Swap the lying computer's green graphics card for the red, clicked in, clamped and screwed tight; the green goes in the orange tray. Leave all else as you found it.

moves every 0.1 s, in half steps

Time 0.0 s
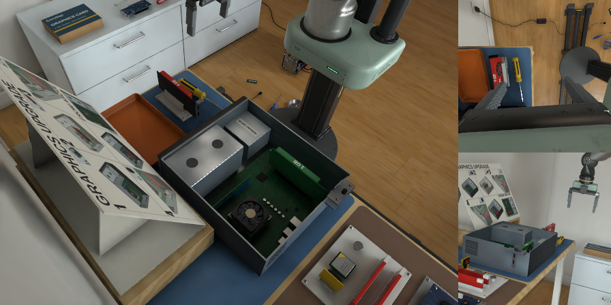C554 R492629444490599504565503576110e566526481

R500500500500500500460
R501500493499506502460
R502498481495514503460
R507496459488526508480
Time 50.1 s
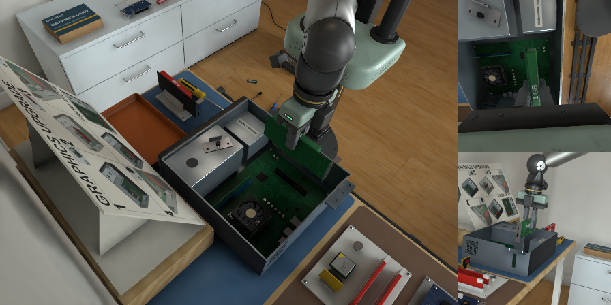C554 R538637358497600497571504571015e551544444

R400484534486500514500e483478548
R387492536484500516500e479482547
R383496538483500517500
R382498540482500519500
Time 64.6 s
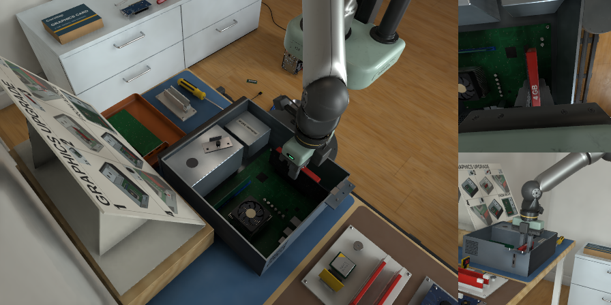C554 R546661355500600500571500570015e545556433

R500492497
hold
hold
R500494497498500499516
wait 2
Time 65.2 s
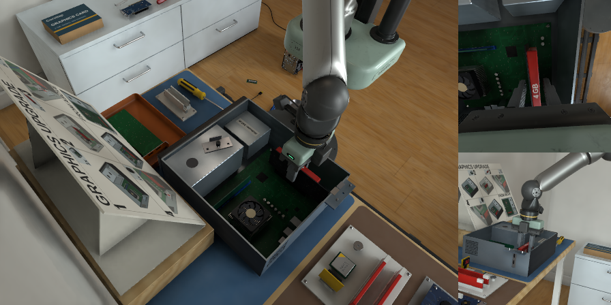C554 R546660354500600499571500570031e545556433

hold
R499496502
R502486501
R502472501
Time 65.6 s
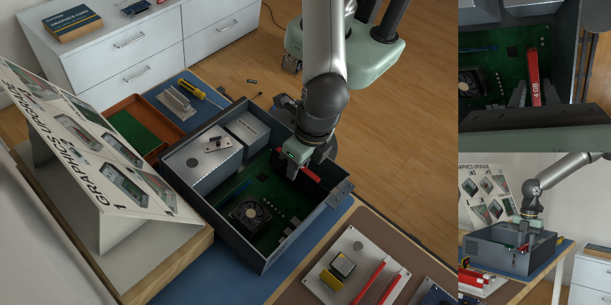C554 R546660354500600499571500570031e545555434

R500454500502498501500
R489446504501492506500
R477448509503484513500
R459460518507470524500
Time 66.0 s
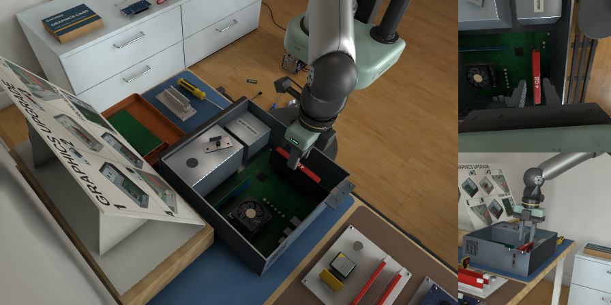C554 R543648356496600500566503575031e548551437

R442476527509456533500
R425488531510444542500
R415494534510438547500
R415496534511436550478
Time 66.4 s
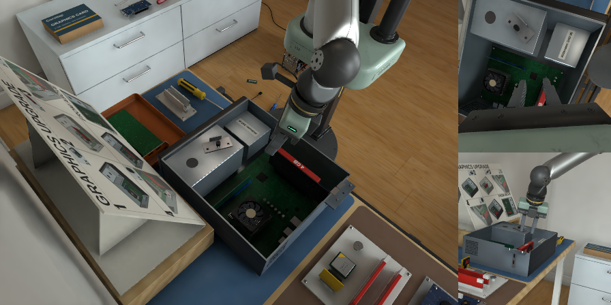C554 R528645362466594499529512595031e551546442

R415494534512436551500
R419494529512440549500e512478526
R428494524510446542500
R445496520507456532500
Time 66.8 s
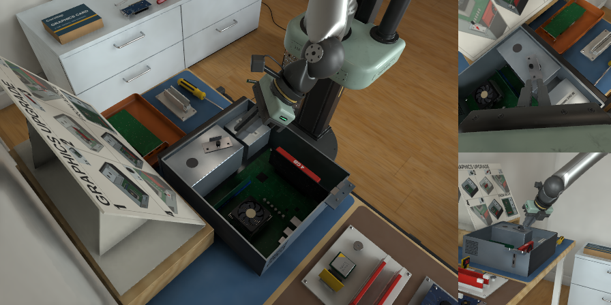C554 R512644367441579486485507599009e555541447

R466498513505470522500
R482500509503484513500
hold
hold
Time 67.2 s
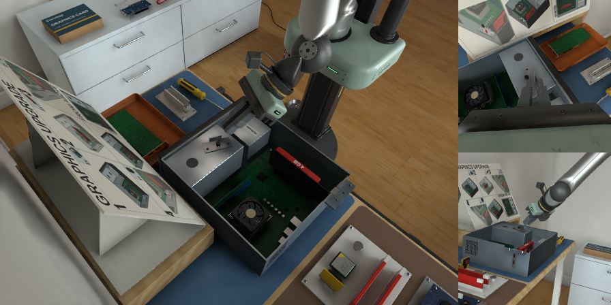C554 R505643370434571476466500594009e556539449

hold
R498504499
R496506499
R493512496
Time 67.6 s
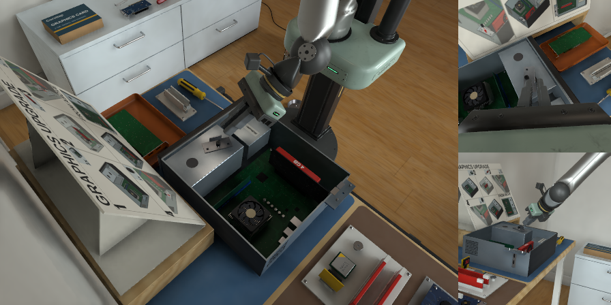C554 R505644370434571476466500594009e555540449

R493516496
R493518496
R491516498
R494512498
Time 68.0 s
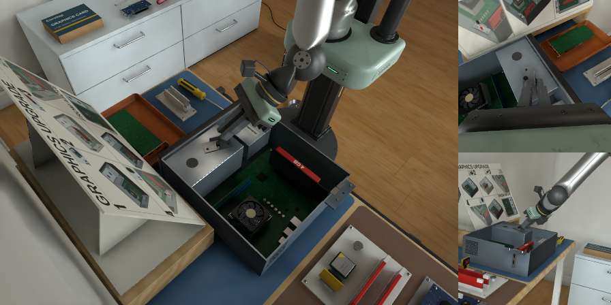C554 R503648369434571476466500594009e553542446

R496508499
hold
hold
R500500500500500500491
